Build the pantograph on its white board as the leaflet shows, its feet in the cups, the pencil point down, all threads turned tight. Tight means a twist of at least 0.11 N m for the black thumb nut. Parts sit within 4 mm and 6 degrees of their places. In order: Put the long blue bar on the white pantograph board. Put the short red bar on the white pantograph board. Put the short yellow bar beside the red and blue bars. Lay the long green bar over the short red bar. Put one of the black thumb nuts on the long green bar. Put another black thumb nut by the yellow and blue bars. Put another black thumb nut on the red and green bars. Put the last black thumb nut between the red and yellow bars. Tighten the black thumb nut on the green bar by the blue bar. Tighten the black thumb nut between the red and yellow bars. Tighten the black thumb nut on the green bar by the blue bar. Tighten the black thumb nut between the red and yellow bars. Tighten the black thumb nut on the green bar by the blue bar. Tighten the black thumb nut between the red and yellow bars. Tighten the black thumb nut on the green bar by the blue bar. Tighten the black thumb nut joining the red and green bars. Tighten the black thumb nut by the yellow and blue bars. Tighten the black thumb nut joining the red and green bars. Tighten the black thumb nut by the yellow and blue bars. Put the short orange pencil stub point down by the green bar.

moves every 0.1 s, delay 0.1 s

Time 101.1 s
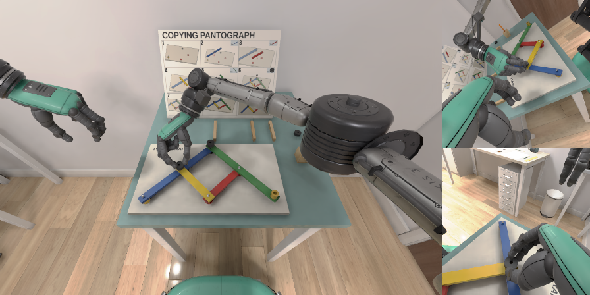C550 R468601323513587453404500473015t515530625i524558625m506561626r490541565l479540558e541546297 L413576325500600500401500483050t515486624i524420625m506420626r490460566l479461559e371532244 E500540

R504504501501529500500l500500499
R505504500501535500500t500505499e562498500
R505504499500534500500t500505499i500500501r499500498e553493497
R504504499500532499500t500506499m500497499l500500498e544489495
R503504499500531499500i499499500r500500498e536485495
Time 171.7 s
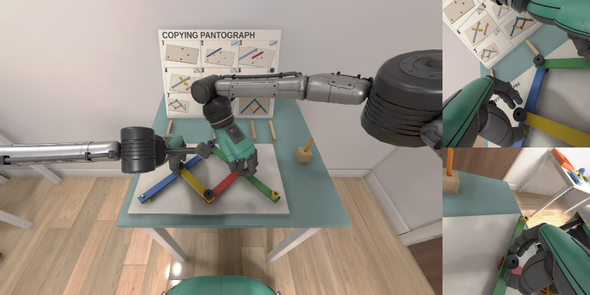C550 R511603321501600499567499426033t515523624i523571625m507571625r490540566l478539559e559533299 L467603322500600500502500400034t516477624i524428625m506428625r490459566l478461560e387539274 E500540

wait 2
R500500501t500503500i500498500m500497500 L500499499499500500500t499498500i500504500m500503500
Rt500505500i500496500m500495500 L500498499t499497500i500505500m500505500
R500500501 L500498499499500500500t500497500i500505500
Rt500504500i500496500m500495500 Lt500497500i500505500m500505500
Rt500504500i500496500m500496500 Lt500497500i500505500m500505500
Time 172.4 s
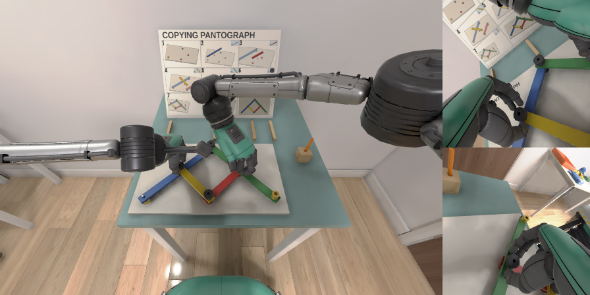C550 R511603322501600500567499426025t515527624i523567625m507567625r490540566l478539559e559533299 L467602322500600499502499400026t515474624i524433625m506433625r490459566l478461560e387539274 E500540

Rt500504500i500496500
Rt500502499i500499500 Lt500497500
R500499500500503500500t501513496i499495498m499494497r500500498l500500499 L501500500500503500500t500497501m500499500
R500500500500522500500t502519493i499492497m499490495r500500497l501500497 L500500499500521500500t500499500m500501500
R500500500500542500500t502519493i499491497e515507498 L499501499499540500500t501489497i499507498m500506498r500500499l501500499
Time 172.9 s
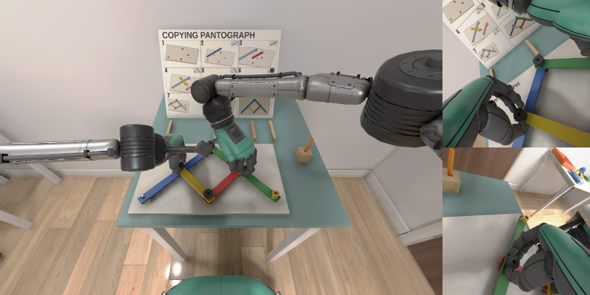C550 R511602322501600500564499424018t515531624i523564625m506564625r490540565l478539559e560534299 L467602322500600499498499400020t515471625i524437626m506436625r490459566l478461560e385539272 E500540

R501501500500554500500t503521492i499490497m499489495r500500497 L499500500500548499500t502478492i498513496m499513495r500500497l501500497
R501500500500556500500t503523491i498488496m499488495r500500497l501501498e532505494 L499500500500547499500t502477491i497514495
R501500500500557500500t503526489i498487495m500486494l501501498 L500500499500542499500t501479493r500500497
R501500499500557501500t503528488i497486495m500485494r500500497l500500498e544502487 L500500500500538499500t501483494i498512496m500510496r500500497l501500498
R501500499500557501500t503527489i498486495m500486494l500500498 L500500500500536499500t500485495i499511497m500509497l501499498
